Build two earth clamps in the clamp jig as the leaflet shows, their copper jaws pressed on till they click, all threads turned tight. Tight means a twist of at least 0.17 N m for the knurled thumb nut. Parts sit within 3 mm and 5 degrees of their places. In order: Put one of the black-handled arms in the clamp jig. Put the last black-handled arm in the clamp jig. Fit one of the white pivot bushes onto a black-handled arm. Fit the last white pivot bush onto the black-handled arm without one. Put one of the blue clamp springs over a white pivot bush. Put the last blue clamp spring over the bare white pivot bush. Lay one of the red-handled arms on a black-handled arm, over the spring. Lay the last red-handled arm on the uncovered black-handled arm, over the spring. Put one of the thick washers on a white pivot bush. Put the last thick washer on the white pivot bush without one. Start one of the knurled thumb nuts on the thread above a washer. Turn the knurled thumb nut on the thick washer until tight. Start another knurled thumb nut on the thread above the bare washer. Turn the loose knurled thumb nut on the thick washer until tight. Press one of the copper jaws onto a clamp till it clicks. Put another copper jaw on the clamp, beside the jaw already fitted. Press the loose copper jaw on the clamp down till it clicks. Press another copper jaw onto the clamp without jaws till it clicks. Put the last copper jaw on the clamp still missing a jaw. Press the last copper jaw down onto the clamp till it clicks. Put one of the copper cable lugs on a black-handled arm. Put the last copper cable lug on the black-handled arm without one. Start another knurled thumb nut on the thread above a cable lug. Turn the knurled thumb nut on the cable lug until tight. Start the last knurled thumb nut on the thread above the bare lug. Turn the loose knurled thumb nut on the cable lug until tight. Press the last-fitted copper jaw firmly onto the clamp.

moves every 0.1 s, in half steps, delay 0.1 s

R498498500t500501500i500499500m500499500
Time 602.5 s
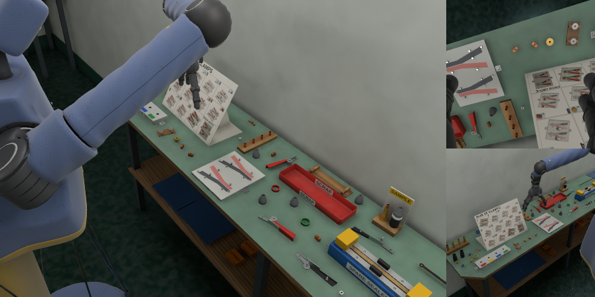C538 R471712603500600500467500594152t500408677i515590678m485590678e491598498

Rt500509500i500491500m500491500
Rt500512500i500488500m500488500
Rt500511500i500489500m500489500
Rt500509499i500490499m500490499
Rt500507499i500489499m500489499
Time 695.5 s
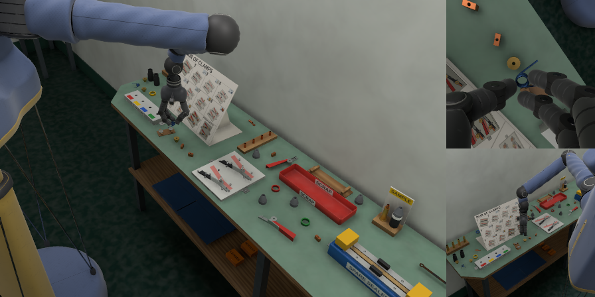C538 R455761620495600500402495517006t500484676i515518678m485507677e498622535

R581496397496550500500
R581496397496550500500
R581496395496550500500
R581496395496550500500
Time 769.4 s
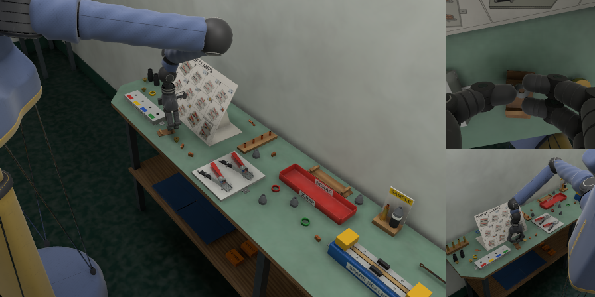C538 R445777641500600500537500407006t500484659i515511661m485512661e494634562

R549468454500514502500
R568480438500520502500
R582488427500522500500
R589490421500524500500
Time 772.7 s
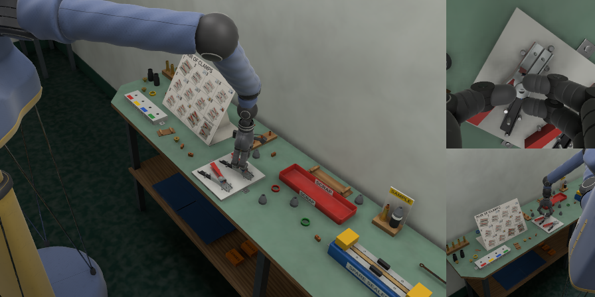C538 R525777573499600501463500407006t500484659i515511661m485512661e495609504

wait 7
R498496498
hold
R498498498
R498502498
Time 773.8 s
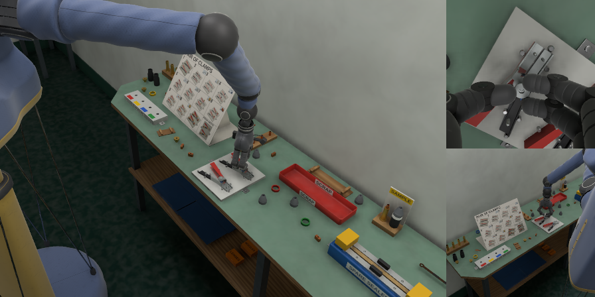C538 R525777573499600501463500407006t500484659i515511661m485512661e495609504

R498506498
R498508500
R498508500
R498508498
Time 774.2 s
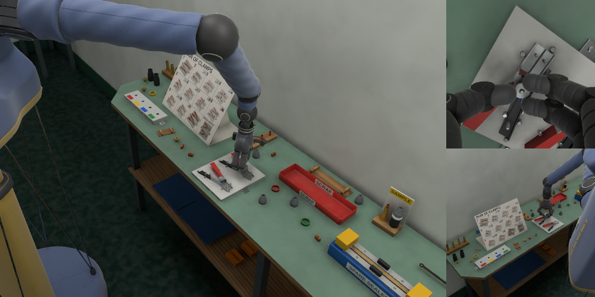C538 R525780573499600501463500407006t500484659i515511661m485512661e495610506

R498504496
R498500498
hold
hold
hold
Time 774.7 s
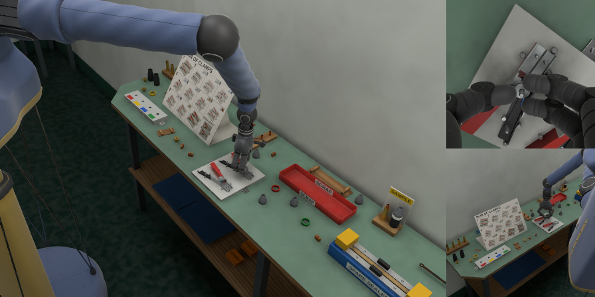C538 R525781573499600501463500407006t500484659i515511661m485512661e495611506

Rt500504498i500498498m500497498
Rt500501499i500501499m500501499
Rt500498499i500505499m500504499
Rt500497499i500506500m500505499
Ri500507501m500504500
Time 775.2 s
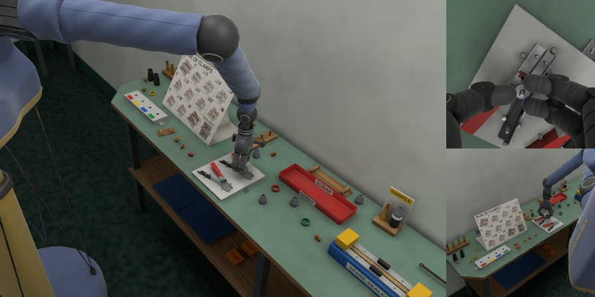C538 R525781573499600501463500407010t500482659i515514660m485515660e495611506

Ri500503500
Ri500501500
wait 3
R498486498
R496474498
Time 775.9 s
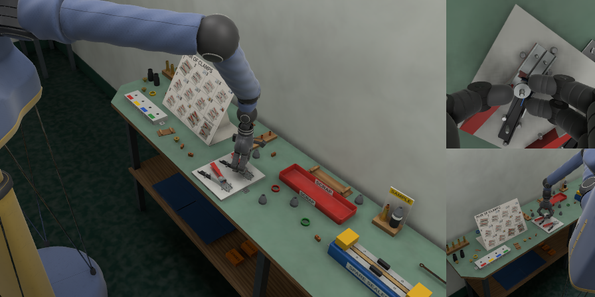C538 R525781573499600501463500407014t500481658i515518660m485518660e495611506

R496454500
R490436504500498500500
R477428523500492500500
R459430543500488502500t500496500i500504500m500504500
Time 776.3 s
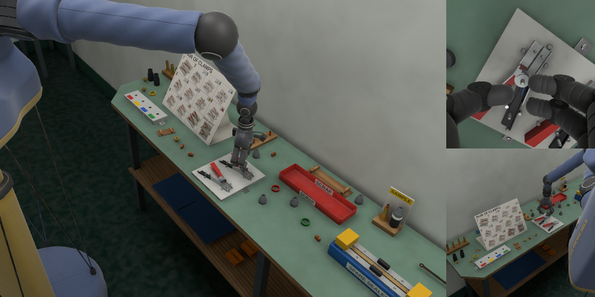C538 R524770574500600501465501407014t500481658i515518660m485518660e494605500

R444438566500482502500
R433450580500478500500i500504500m500504500
R423458591500474500500
R419462595500472500500
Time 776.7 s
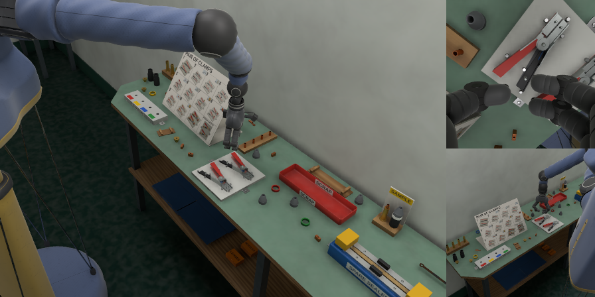C538 R514758587499600501476501403022t500477658i515521660m485521660e494605501

R415468597498474500500
R415476597498474500500
R415486599500472500500
R415494599500472500500
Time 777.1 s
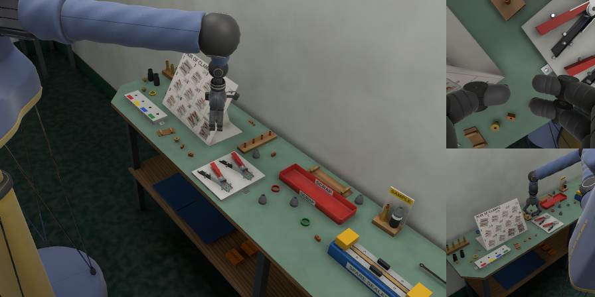C538 R494751611500600501500501400023t500477658i515522660m485522660e497615517

R413496597500472502500
R415496597500472500500e503536598
R413498597500472500500e498538606
R406494609500470500500e494540616
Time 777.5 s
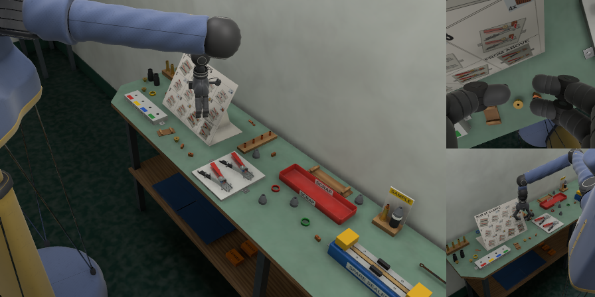C538 R476751631499600500520501402023t500477658i515522660m485522660e498624538

R409498605500472500500e488540614
R415498599500472500500e482538611
R413496597500472500500e478534609
R413496595502472498500e472528611
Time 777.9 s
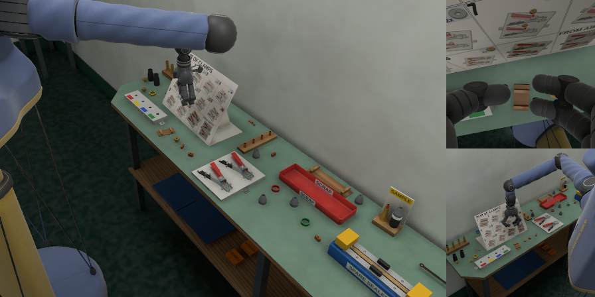C538 R458751653499600500540501408023t500477658i515522660m485522660e495630557

R413496597502472498500
R413496599500472500500
R413500599500472500500
R415506597500474500500
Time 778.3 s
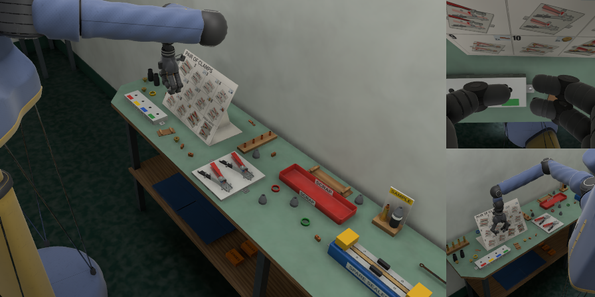C538 R440751675499600500559500419023t500477658i515522660m485522660e487636583

R415512597502474500500
R415518595502472498500e438508608
R417526593502472498500e432472618
R419530593502474500500e424474617
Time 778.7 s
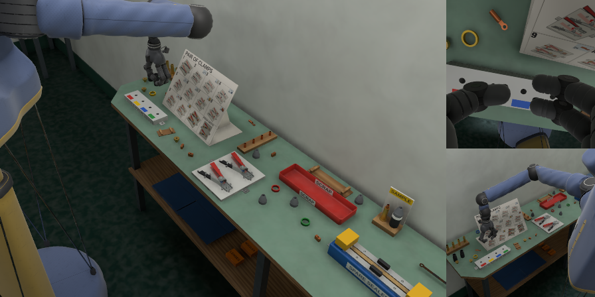C538 R419756700499600499576500435023t500477658i515522660m485522660e470638615

R425532589502476500500
R431534578502478500500
R442532564502480500500
R456524550502486500500
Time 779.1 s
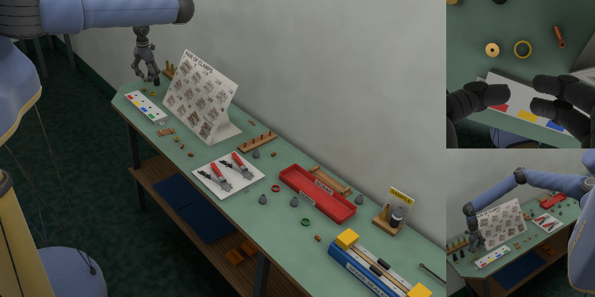C538 R403764719499600499587500450023t500477658i515522660m485522660e453639634

R469514531502490500500
R481506517502494500500
R490502506
hold
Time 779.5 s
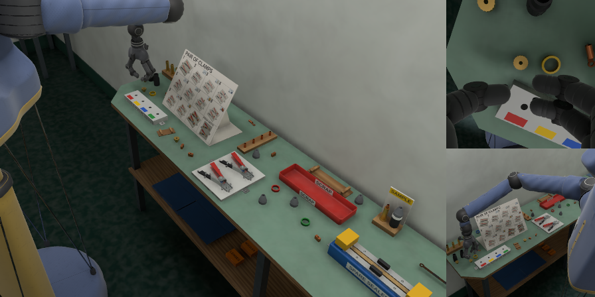C538 R397767725499600499590500456023t500477658i515522660m485522660e448641639

hold
hold
hold
hold
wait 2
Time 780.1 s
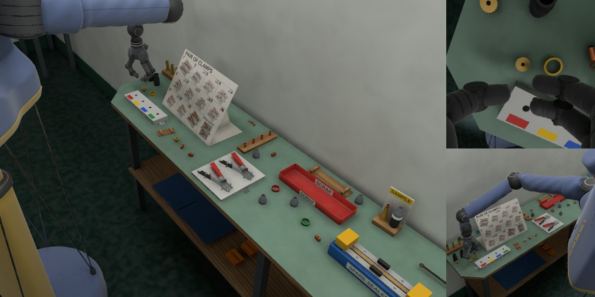C538 R397768726499600500590501456023t500477658i515522660m485522660e448641639

R500504500
R502514502
R504528506500500498500
R504540512502500498500
R504546512
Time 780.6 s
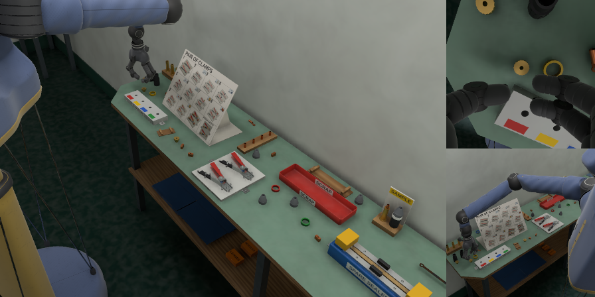C538 R398771726500600499590500456023t500477658i515522660m485522660e446643639

R504542508
R500534504
R498524500
R498514498
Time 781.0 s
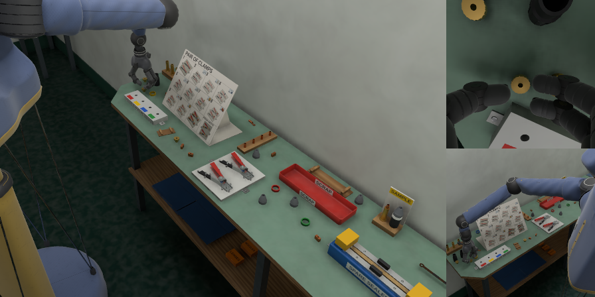C538 R399782729500600500590500456023t500477658i515522660m485522660e442649641

R498510498
R498506498
hold
R498498498
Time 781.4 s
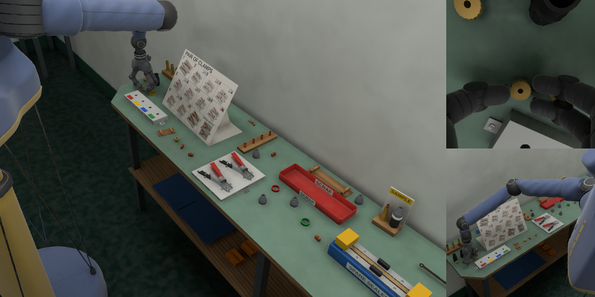C538 R399785729500600500590500456023t500477658i515522660m485522660e442650641

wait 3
R496496498
Rt500506500i500496500m500495500
Ri500495500
Rt500506500i500495500m500495500
Ri500495500m500495500
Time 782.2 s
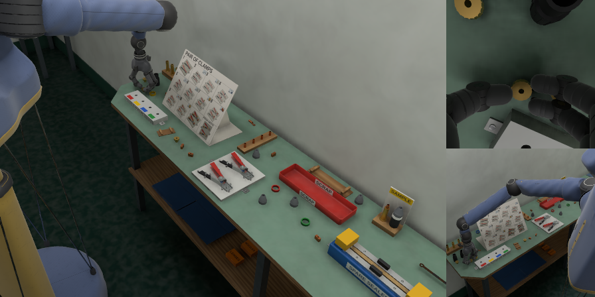C538 R399785729500600500590500456015t500482658i515519660m485518660e442650641

Rt500498500i500499500m500499500
R496498498t500500499i500498499m500498499
Rt500502498i500497498m500497498
Rt500504498i500497498m500497498
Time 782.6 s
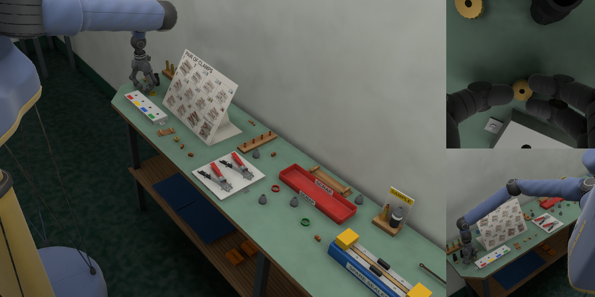C538 R399785729500600500590500456014t500481658i515517660m485517660e442650641

hold
Rt500505498i500496498m500496498
hold
hold
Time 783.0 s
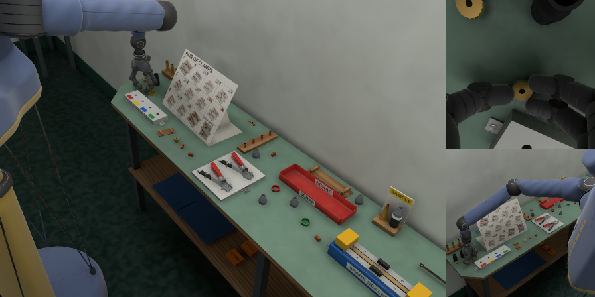C538 R399785729500600500590500456014t500481658i515517660m485517660e442650641

R498488500
R498476498
R500458496
R504444490
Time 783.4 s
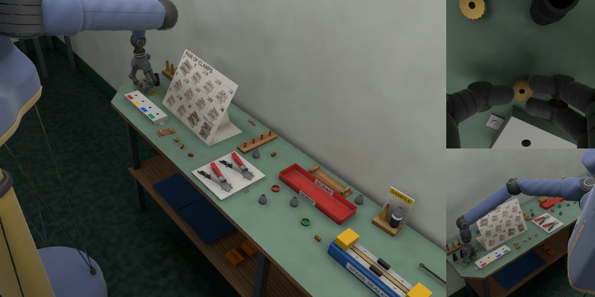C538 R399780729500600500590500456013t500481659i515517660m485517660e443648640

R513438472
R524442449500502500500
R536448429
R543450415498504500500
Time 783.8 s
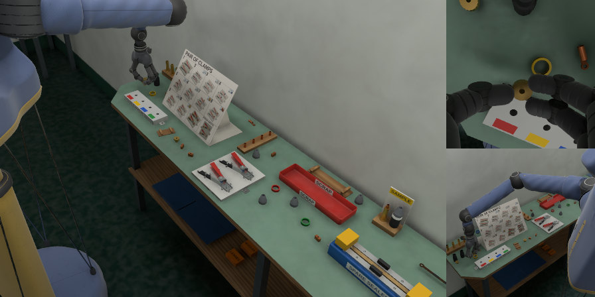C538 R404768719500600501590500455013t500481659i515517660m485517660e456641631

R543452411
R539456417498502500500
R532464431498502500500
R524470447498502500500e535478459
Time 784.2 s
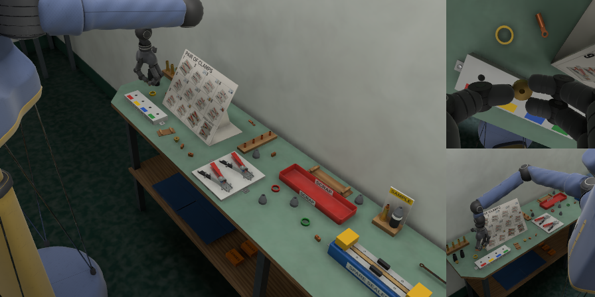C538 R413759701500600501589500454013t500481659i515517660m485517660e470636616

R517480465498502500500
R509486480
R502494488
R498496494498500500500
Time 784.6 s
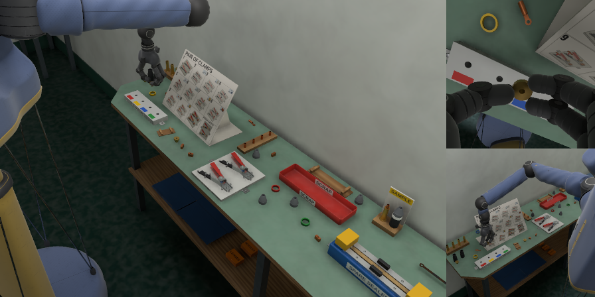C538 R416756696500600501588500453013t500481659i515517660m485517660e474633612

hold
hold
hold
B496495500
B490488500
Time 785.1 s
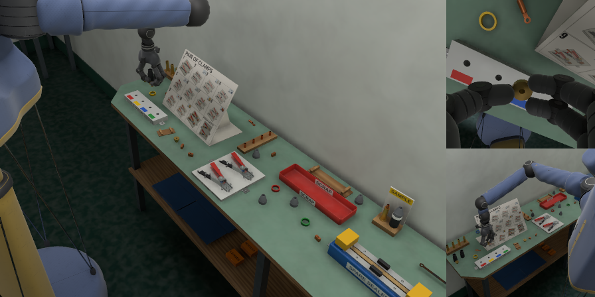C538 R417756695500600500588500453013t500481659i515517660m485517660e474633611

B484480500
B478472499
B473466499
B470462499
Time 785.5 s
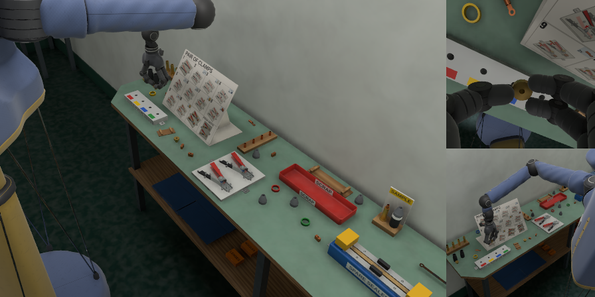C538 R425756685500600500588500452013t500481659i515517660m485517660e484633599

B468459498
B468459498
B470461498
B472465498
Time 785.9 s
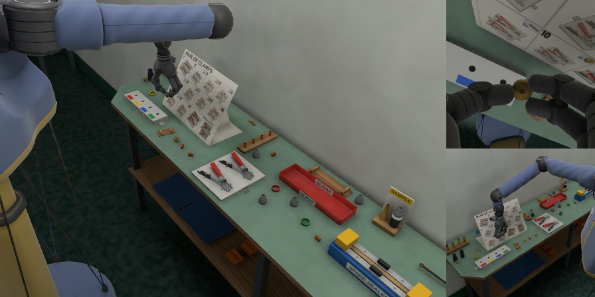C538 R439756669500600500588500452013t500481659i515517660m485517660e496633586

B476471499
B483478499
B489485499
hold
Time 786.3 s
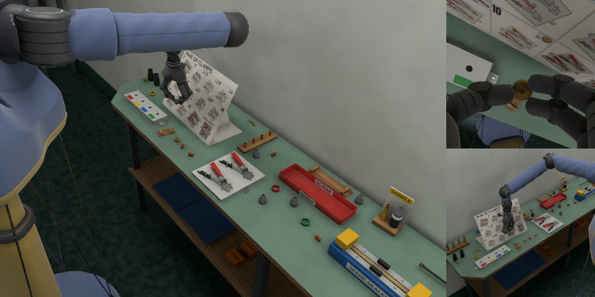C538 R451756656500600500588500452013t500481659i515517660m485517660e506633573

hold
hold
hold
hold
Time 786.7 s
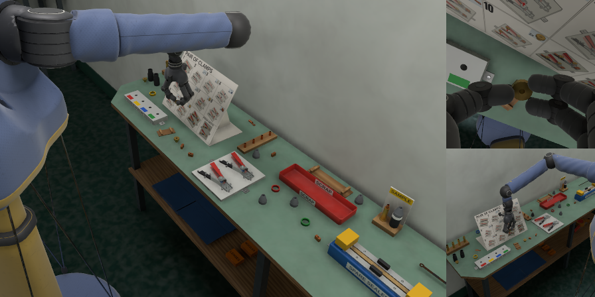C538 R451756655500600500588500452013t500481659i515517660m485517660e508633571

R506496486
R509498476
R517500459500502500500
R528500441
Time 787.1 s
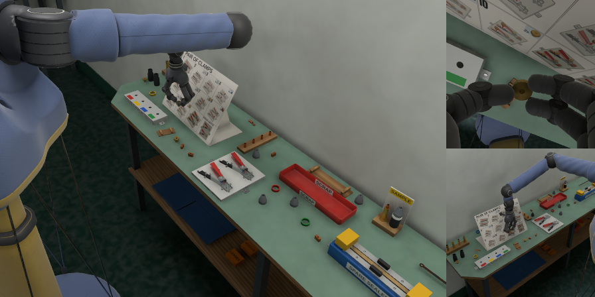C538 R454756651500600500588500452013t500481659i515517660m485517660e511633566

R539500417500502500500
R549502398500504500500
R554502388500504500500
R558504382500504500500
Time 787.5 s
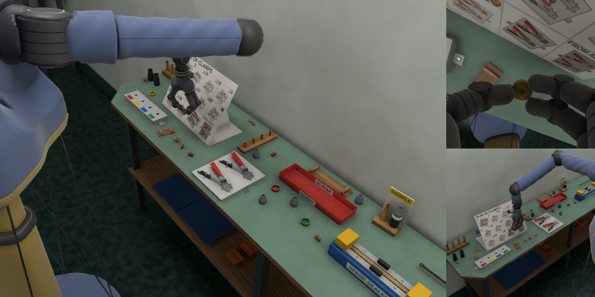C538 R463757632501600500586500449013t500481659i515517660m485517660e521631546

R558504380500504500500e540484383
R558504382500506502500e534480381
R558504382e528478379
R558504380498504500500
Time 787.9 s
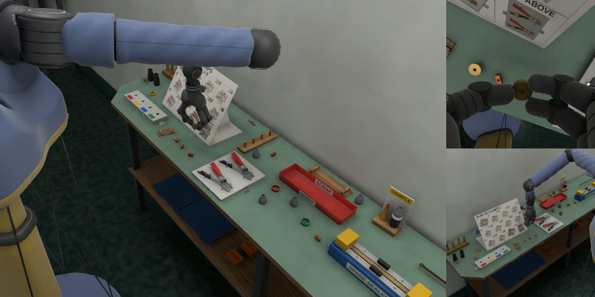C538 R477759606500600501584500446013t500481659i515517660m485517660e529627519

R558502380498504500500
R558502382500504500500
R558504382500504500500
R556504384500506500500
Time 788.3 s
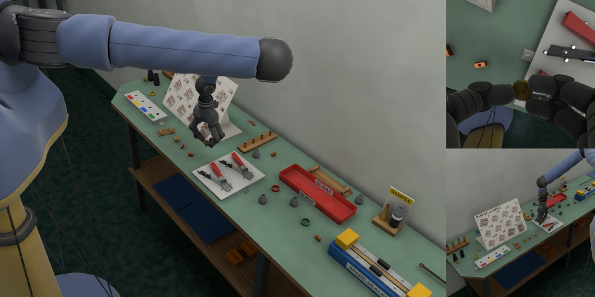C538 R491760580500600500583500444013t500481659i515517660m485517660e532621491

R549504396
R543506411500504500500
R532524435
R519540459
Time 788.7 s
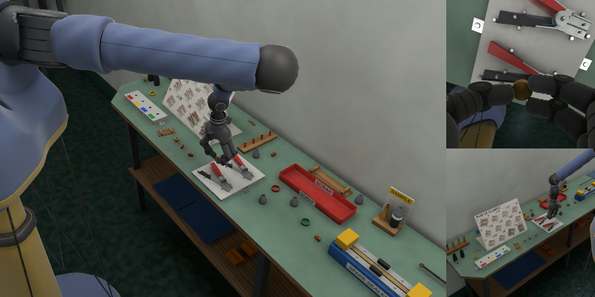C538 R502763558500600501581500441013t500481659i515517660m485517660e530615473

R509538480
R502524494
R498510496
hold
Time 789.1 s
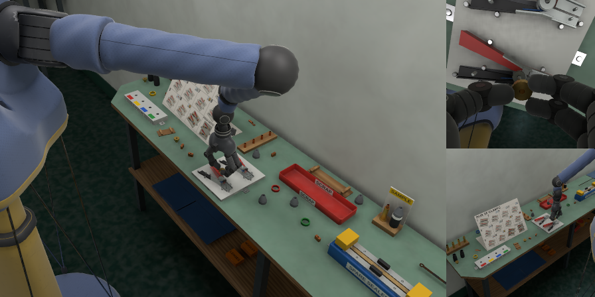C538 R504771555500600500581500441013t500481659i515517660m485517660e530616473

R496496498
hold
hold
hold
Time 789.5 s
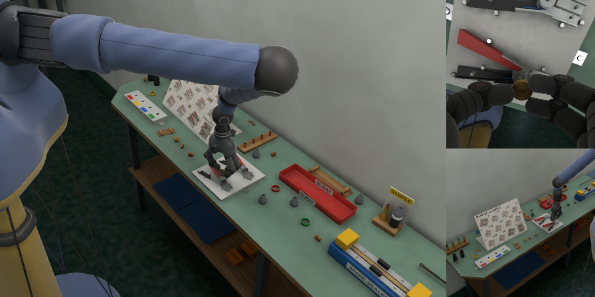C538 R504771554500600500581500441013t500481659i515517660m485517660e530616473

R498496500
R498496500
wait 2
R496500500
R496506502
R496506502
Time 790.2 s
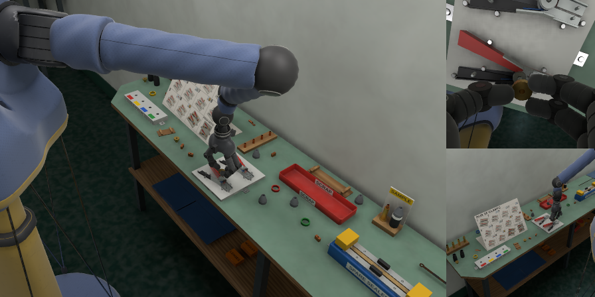C538 R503771555500600500581500441013t500481659i515517660m485517660e530616474

R494504500
R494504500
hold
hold
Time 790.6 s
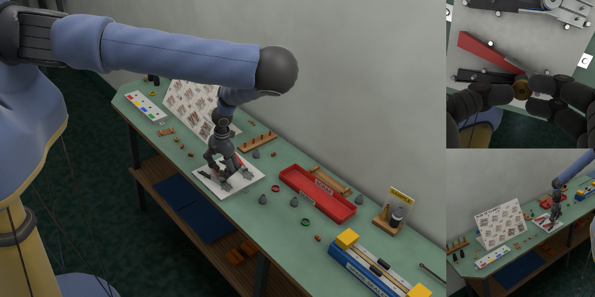C538 R503773555500600500581500441013t500481659i515517660m485517660e531617475

hold
hold
hold
R498498496
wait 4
R496496500
R496498500
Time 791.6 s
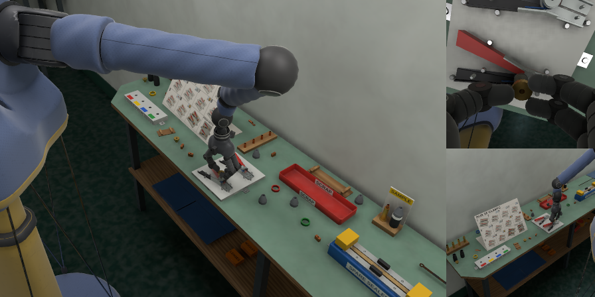C538 R503773555500600500581500441013t500481659i515517660m485517660e530617475

R498502498
R498506498
R498506498
R498504500
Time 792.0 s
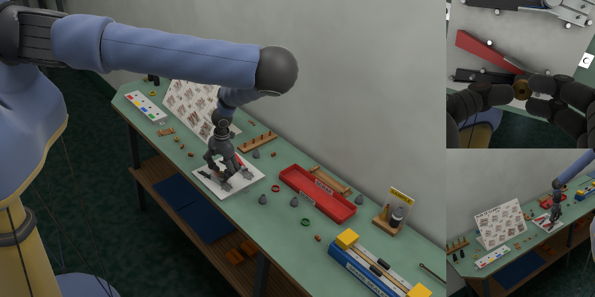C538 R503774555500600500581500441013t500481659i515517660m485517660e531617476

R498502500
hold
hold
R498498498500524500500t500506497m500495498
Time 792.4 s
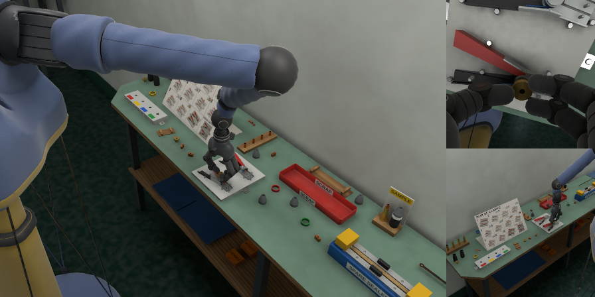C538 R503775555500600500581500441013t500481658i515517660m485517660e531618477

R498498500500552500500i500495498
R500498500500572500500
R500498500500584500500
R500498500500590498500
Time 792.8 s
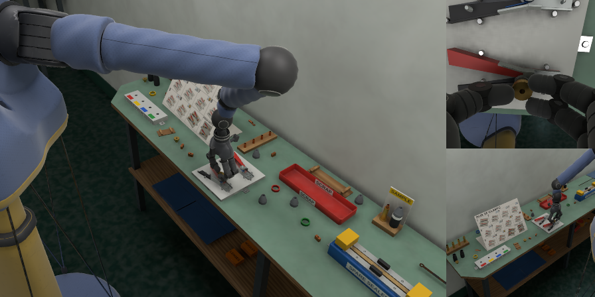C538 R503775555500600500549500413013t500481658i515517660m485517660e531618477

R498498500500592498500
R498498498502592500500
R500498498502592500500
R500498498500592500500
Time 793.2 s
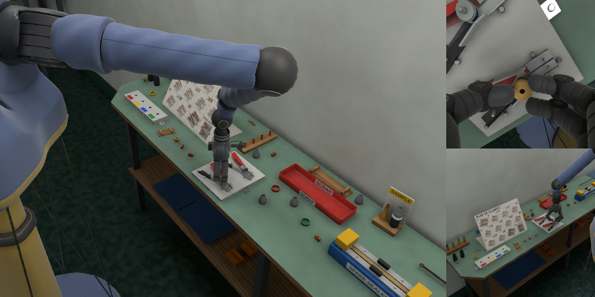C538 R503775555500600501481501402013t500481659i515517661m485517660e531618477

R500498498500592500500
R500498498500592500500
R500498498500592500500
R498498498500590500500
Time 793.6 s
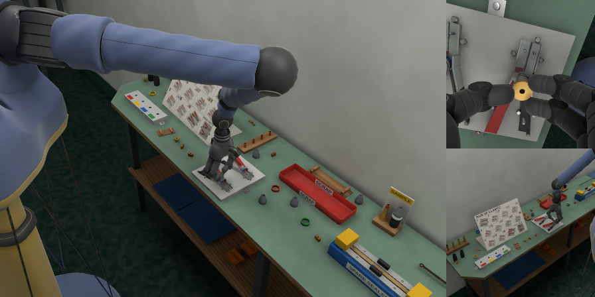C538 R504775555500600500421500438013t500481659i515517661m485517661e531618477

R498498498500592498500
R498498498500592500500
R498498496500590500500
R498498496500590500500
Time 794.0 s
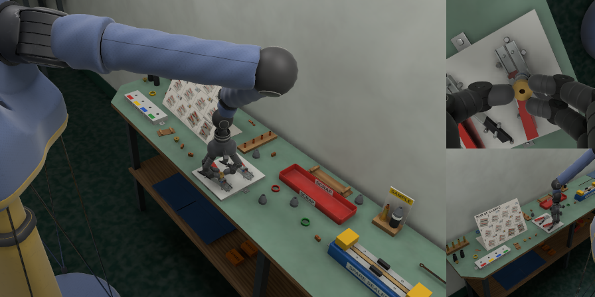C538 R504775555500600500400500504013t500481659i515517661m485517661e531618476

R498498496500592500500
R498498498500592500500
R498498498500592500500
R496498498500592500500
